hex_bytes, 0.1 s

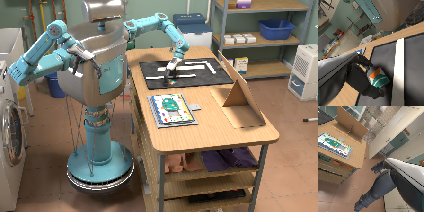R -303 687 1405, 0 100 0, 98 0 -20, 96, tips 15 -12 123, 21 106 124, 4 106 125. L 93 1013 2017, 0 100 -1, 57 1 82, 74, tips 15 -2 124, 24 -91 126, 6 -91 126. Base. Camera 1050, 1 52 86, 100 -2 0

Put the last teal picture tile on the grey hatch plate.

80080080080080080000080080080080080080080080080080680182680080080040D7FF7E180280081980180081C800800800800
